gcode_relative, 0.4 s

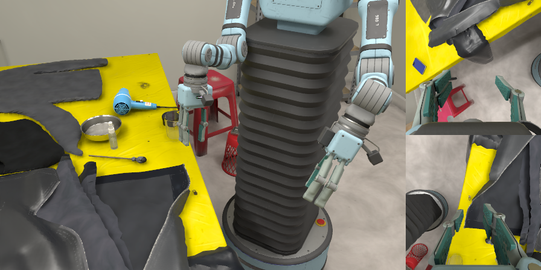R 508 -109 189, 19 4 -98, 84 -52 14, 41. L 585 258 211, 46 -25 -85, -87 -32 -38, 90. Camera 1240 391 758, -71 -45 -54, -53 85 -1

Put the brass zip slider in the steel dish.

T1 G91 G1 X-0.4 Y0.0 Z-5.1
T2 G91 G1 X0.2 Y0.0 Z-4.7
